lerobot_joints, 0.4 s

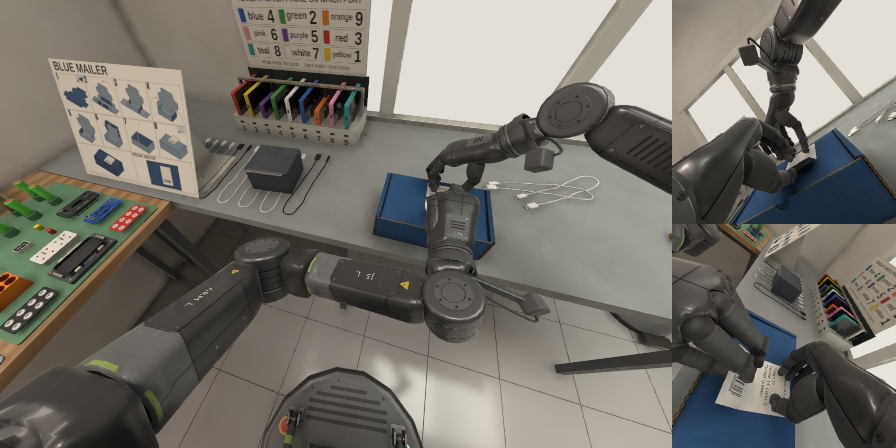R joints 105 49 -87 89 108 -60 -28, 582 -173 84, 0 1 -100, 43 91 1, 29, tips 17 26 124, 21 69 125, 5 70 124, -13 73 122, -27 75 109. L joints 70 -5 -83 106 -27 -97 73, 504 -162 101, 74 -12 -67, -66 11 -75, 18, tips 15 -29 125, 23 -63 126, 6 -62 125, -10 -41 66, -21 -39 59. Torso joints 143. Base. Head 8 40. Camera 190 10 447, 59 11 -80, 14 -99 -3
{"right_j1.pos": 104.7, "right_j2.pos": 48.6, "right_j3.pos": -86.6, "right_j4.pos": 89.1, "right_j5.pos": 107.8, "right_j6.pos": -60.5, "right_j7.pos": -28.2, "right_grip.pos": 30, "right_thumb_x.pos": 17.0, "right_thumb_y.pos": 25.7, "right_thumb_z.pos": 123.5, "right_index_x.pos": 21.4, "right_index_y.pos": 69.5, "right_index_z.pos": 125.0, "right_middle_x.pos": 4.6, "right_middle_y.pos": 69.8, "right_middle_z.pos": 124.4, "right_ring_x.pos": -12.6, "right_ring_y.pos": 72.6, "right_ring_z.pos": 121.7, "right_little_x.pos": -27.4, "right_little_y.pos": 74.5, "right_little_z.pos": 109.3, "left_j1.pos": 70.4, "left_j2.pos": -5.0, "left_j3.pos": -83.0, "left_j4.pos": 106.3, "left_j5.pos": -27.0, "left_j6.pos": -96.6, "left_j7.pos": 73.2, "left_grip.pos": 19, "left_thumb_x.pos": 15.0, "left_thumb_y.pos": -29.1, "left_thumb_z.pos": 125.3, "left_index_x.pos": 23.4, "left_index_y.pos": -62.7, "left_index_z.pos": 125.8, "left_middle_x.pos": 6.4, "left_middle_y.pos": -62.5, "left_middle_z.pos": 125.4, "left_ring_x.pos": -9.9, "left_ring_y.pos": -40.6, "left_ring_z.pos": 66.1, "left_little_x.pos": -21.1, "left_little_y.pos": -39.5, "left_little_z.pos": 59.5, "t1.pos": 142.7, "forward.pos": 0.0, "left.pos": 0.0, "turn_left.pos": 0.0, "pan.pos": 8.0, "tilt.pos": 40.1}

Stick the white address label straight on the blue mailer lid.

{"right_j1.pos": 104.3, "right_j2.pos": 48.5, "right_j3.pos": -87.0, "right_j4.pos": 88.7, "right_j5.pos": 107.5, "right_j6.pos": -60.4, "right_j7.pos": -28.4, "right_grip.pos": 35, "right_thumb_x.pos": 15.5, "right_thumb_y.pos": 23.4, "right_thumb_z.pos": 124.0, "right_index_x.pos": 21.1, "right_index_y.pos": 71.9, "right_index_z.pos": 125.8, "right_middle_x.pos": 4.4, "right_middle_y.pos": 71.1, "right_middle_z.pos": 124.9, "right_ring_x.pos": -12.6, "right_ring_y.pos": 72.5, "right_ring_z.pos": 121.7, "right_little_x.pos": -27.1, "right_little_y.pos": 74.8, "right_little_z.pos": 109.4, "left_j1.pos": 74.1, "left_j2.pos": -6.0, "left_j3.pos": -81.3, "left_j4.pos": 108.2, "left_j5.pos": -17.2, "left_j6.pos": -101.4, "left_j7.pos": 72.8, "left_grip.pos": 17, "left_thumb_x.pos": 14.8, "left_thumb_y.pos": -32.2, "left_thumb_z.pos": 124.2, "left_index_x.pos": 23.4, "left_index_y.pos": -62.7, "left_index_z.pos": 125.8, "left_middle_x.pos": 6.4, "left_middle_y.pos": -62.8, "left_middle_z.pos": 124.7, "left_ring_x.pos": -9.9, "left_ring_y.pos": -40.6, "left_ring_z.pos": 65.4, "left_little_x.pos": -20.9, "left_little_y.pos": -39.5, "left_little_z.pos": 59.6, "t1.pos": 141.8, "forward.pos": 0.0, "left.pos": 0.0, "turn_left.pos": 0.0, "pan.pos": 8.0, "tilt.pos": 40.1}
